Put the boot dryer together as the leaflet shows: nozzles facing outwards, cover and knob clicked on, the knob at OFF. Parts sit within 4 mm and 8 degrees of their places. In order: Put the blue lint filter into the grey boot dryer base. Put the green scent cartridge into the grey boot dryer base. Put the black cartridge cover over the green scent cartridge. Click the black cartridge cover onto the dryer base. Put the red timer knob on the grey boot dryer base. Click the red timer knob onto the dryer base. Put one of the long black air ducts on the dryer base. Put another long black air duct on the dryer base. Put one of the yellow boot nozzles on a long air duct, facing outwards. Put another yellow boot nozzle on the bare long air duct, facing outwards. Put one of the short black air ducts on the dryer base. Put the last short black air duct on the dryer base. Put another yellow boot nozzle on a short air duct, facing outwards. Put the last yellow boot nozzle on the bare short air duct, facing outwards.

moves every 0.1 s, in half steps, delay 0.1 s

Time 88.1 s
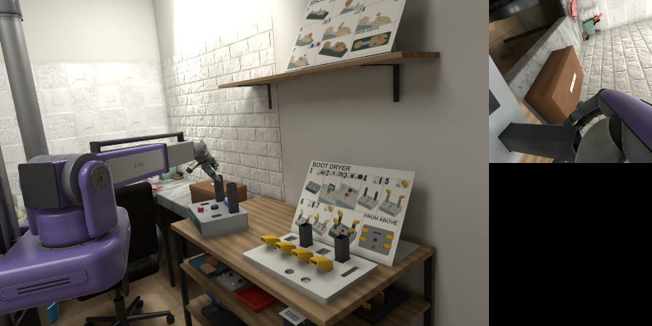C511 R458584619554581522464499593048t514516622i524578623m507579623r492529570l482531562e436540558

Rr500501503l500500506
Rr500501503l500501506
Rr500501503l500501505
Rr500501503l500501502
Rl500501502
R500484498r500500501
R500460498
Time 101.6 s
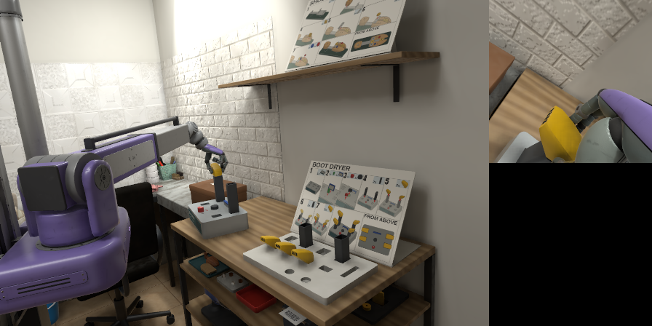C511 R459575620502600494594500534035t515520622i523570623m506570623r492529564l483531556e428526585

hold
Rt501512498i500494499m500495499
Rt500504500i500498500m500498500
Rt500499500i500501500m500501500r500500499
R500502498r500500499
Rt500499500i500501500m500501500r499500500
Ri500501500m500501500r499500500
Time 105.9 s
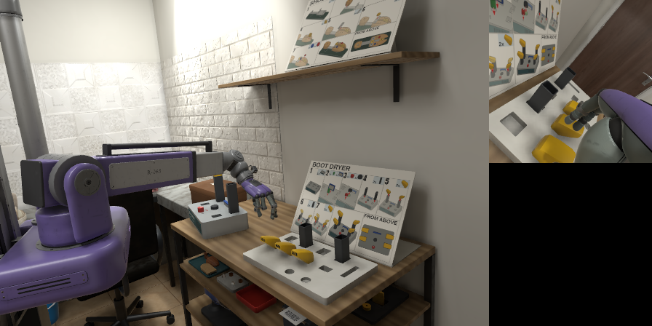C511 R510602517509599490564487424053t515514622i524582623m506582623r491532578l482532571e470551521

R519560470496514496500
R509536485498508498500
hold
hold
R500498498
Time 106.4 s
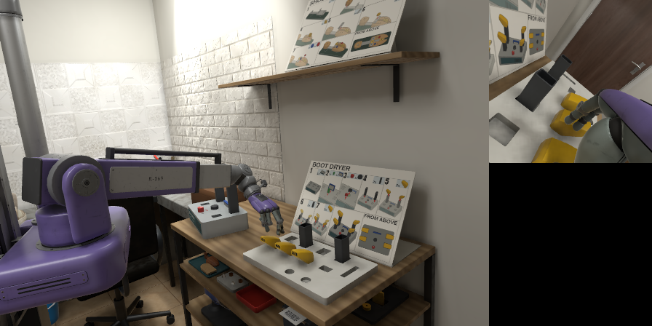C511 R512610514509599488558484420053t515514622i524582623m506582623r491532578l482532571e473559520

R500502498
R500522498500498500500
R498544498
R498550498
R498540498
R500522498500500500500
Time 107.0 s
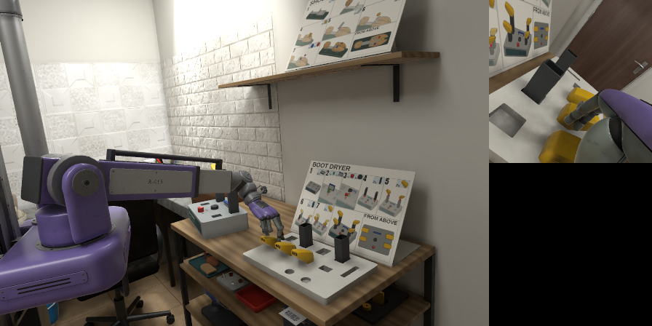C511 R512618514510599487559484421053t515514622i524582623m506582623r491532578l482532571e473567520

hold
hold
hold
Rt500503500i500501500m500496500
Rt500507500i500498500m500492500
Rt500510500i500494500m500489500
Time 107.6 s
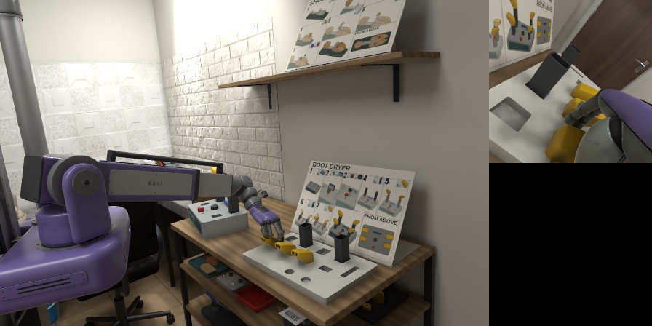C511 R512620514510599487559484421049t515516622i524582623m506578623r491532578l482532571e473568520

Rt500509500i500493500m500494500
Ri500494500m500494500
Rt500493499i500495499m500499499
Rt500493499i500493499
Rt500507498i500493499m500495498r500499499l501500499
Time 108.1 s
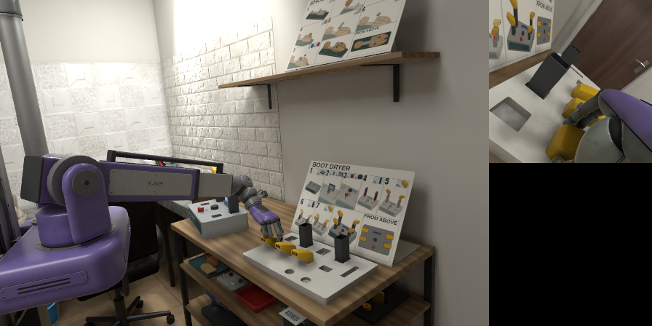C511 R512620514510599487559484421041t515516622i524572623m506572623r491532578l482532571e473568520

Rt501515497i499493499m500493498r500499496l501499497
Rt501519496i499492499m500491498l502499496
Ri499491499r500499496l502499496
Rt501516497r500499496l502500496
Rr500499496l502500496
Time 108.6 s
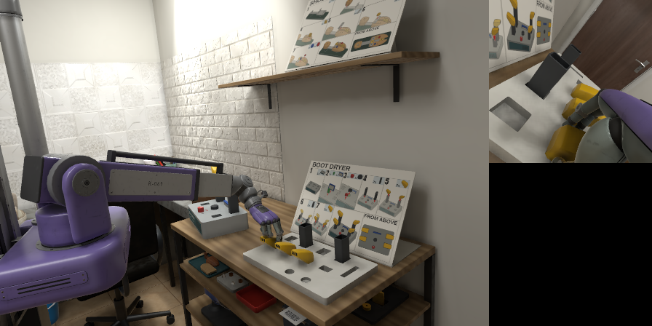C511 R512620514510599487559484421036t515519622i524570623m506570623r492530573l483531565e473568520

Ri499491498r500499496l501500496
Rr500499496l501499496
hold
R498488498r500499496l500500497
R498468498
R493446507500492502500r500500496
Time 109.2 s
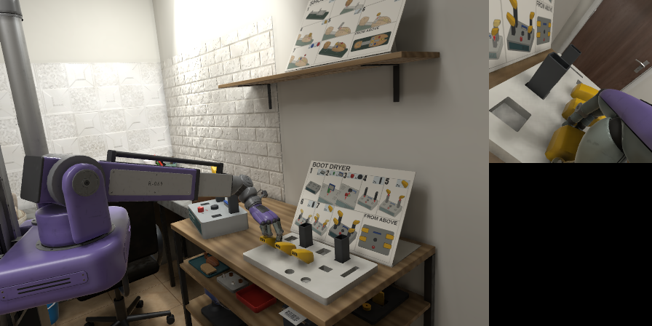C511 R512620514509599487559484421036t515519622i524569623m507570623r492529569l483530559e473567520

R484432522502480502500t502517496r500500496l501501499
R473434535504468502500
R468444541504462502500
R466452543504460504500
R464454546504460504500
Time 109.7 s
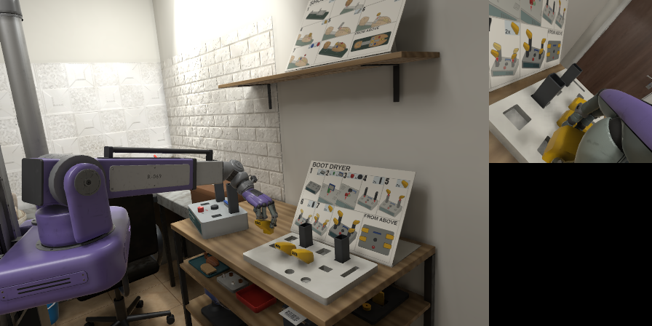C511 R506604521510599492576487436035t515519622i524569623m507570623r492529565l483531557e463552520

R464452548504460502500
R463450552504460500500
R463448556504462500500
R464448562502462500500
R462448564502460500500
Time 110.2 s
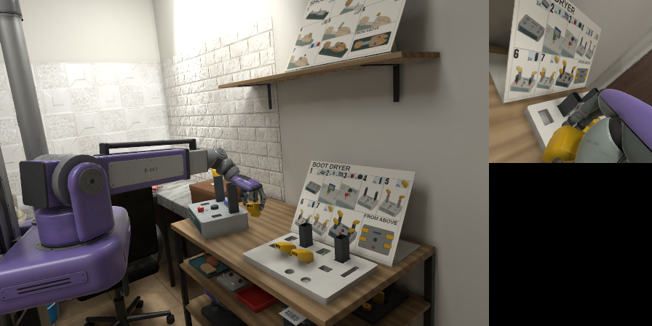C511 R497591536511599498594489467035t515519622i524569623m507570623r492529565l483531557e451541521

R462450564502460500500
R460452566502460500500
R460452568502460498500
R460452570502460498500
R460446572502460498500
